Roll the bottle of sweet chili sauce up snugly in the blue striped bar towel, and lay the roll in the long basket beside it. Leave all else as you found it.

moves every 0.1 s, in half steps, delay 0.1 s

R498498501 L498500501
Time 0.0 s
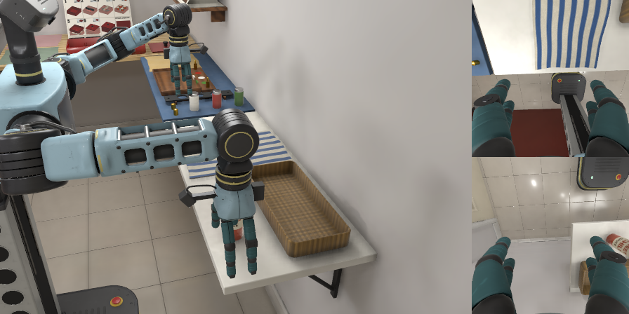C530 R507629397500600500475500597112t519434631i519566631m481566631r481434631e431580385 L463621578500600500525500403112t519566631i519434631m481434631r481566631e404600615

R492502500503498495500
R482506497507494489500
R472510495513490483500
R467512491516486479500 L496498499
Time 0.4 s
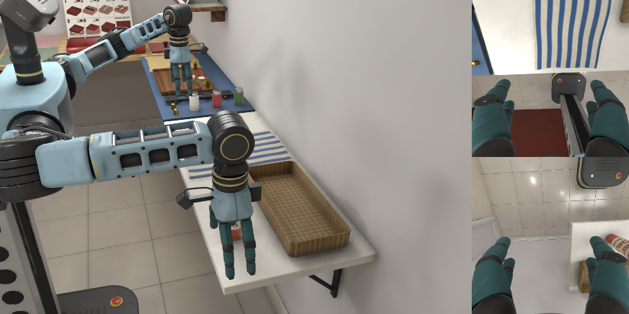C530 R506630397503600502474499596112t519434631i519566631m481566631r481434631e429582384 L463622578500600500525500403112t519566631i519434631m481434631r481566631e404600615

R468516496518482478500t500501500i500499500m500499500r500501500
R468518502519480474500t500503501i500495502m500495502r500505502e502734484
R465522505522478471500t500511504i500482505m500482505r500518505e507740512 Le502500499
R455528498523480467500t500504501i500493502m500493502r500507502e484702527
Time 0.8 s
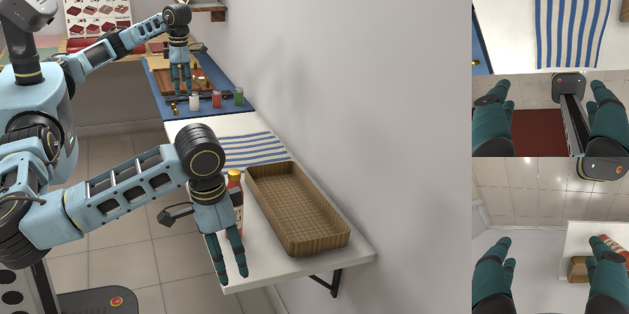C530 R501632397516598514463493592111t519436632i519563632m481563632r481437632e424605376 L463621578500600500525500403112t519566631i519434631m481434631r481566631e404599615

R447530488525482467500t500510502i500484503m500484503r500516503e454642523
R444528485525482467500t500497499i500503499m500503499r500497499e435606518
R446528484525480467500t500508501i500488501m500488501r500512501e426582515
R448528486526478466500t500499499i500503499m500503499r500497499e421566516
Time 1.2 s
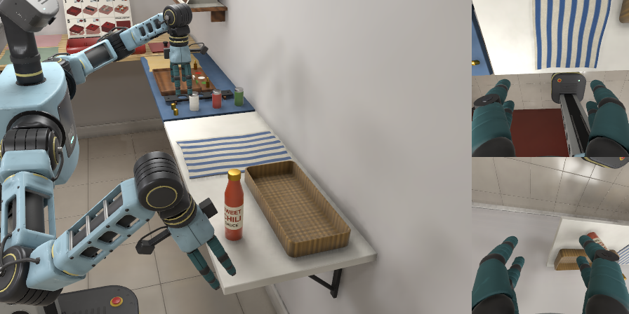C530 R495636396532590530451488586093t519443634i519552635m481552635r481448635e420634380 L463621578500600500525500403112t519566631i519434631m481434631r481566631e404600615

R452528487526478466500t500510501i500485501m500486501r500515501e417556517
R453526489526476466500t500496499i500507498m500507498r500493498e417546517
R453524491526478466500t500506501i500491500m500491500r500509500e417538517
R453524491526478466500t500497498i500507498m500506498r500494498e420532520
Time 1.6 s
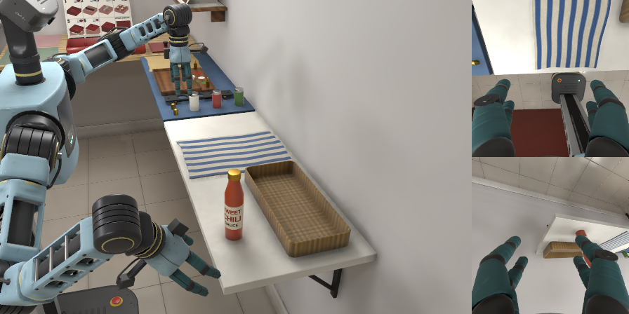C530 R487641395545574550436487576084t519447634i519547635m481548635r481453635e403646384 L463622578500600500525500403112t519566631i519434631m481434631r481566631e404600615

R453524491526478464500t500508500i500489500m500489500r500511500e433536527
R453526491526476464500t500496497i500510496m500509496r500490496
R455528492526476464500t500498499i500503498m500503498r500497498
R455528492526476464500t500509500i500487499m500487499r500513499e462530533
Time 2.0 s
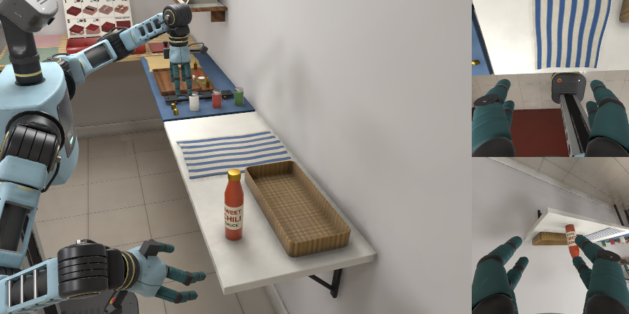C530 R479645393551556565425491566085t519448632i519549633m481549633r481451633e394653389 L463621578500600500525500403112t519566631i519434631m481434631r481566631e404600615

R456528494526478466500t500497499i500506498m500506498r500494498e462520527
R458524495525480467500e460506516
R464520495522482473500m500513498e472506511
R474514495516486479500e485504508
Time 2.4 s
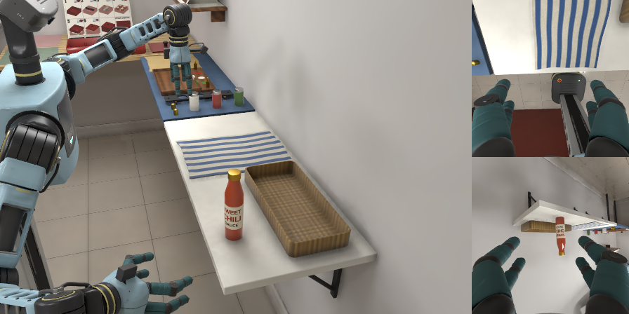C530 R474648393551538577418497557089t519446632i519551632m481551632r481449632e389656392 L463621578500600500525500403112t519566631i519434631m481434631r481566631e404600615

R484508498
hold
hold
hold
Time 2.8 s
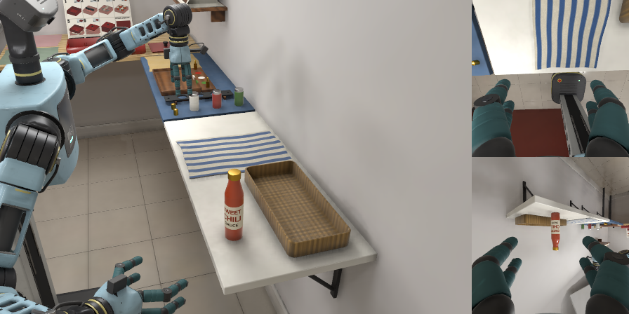C530 R471650392550531581415500552094t519445631i519555631m481555631r481446631e387656394 L463622578500600500525500403112t519566631i519434631m481434631r481566631e404600615

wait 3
R498498501
hold
hold
B501501500
B506507501
R498498501 B514517502
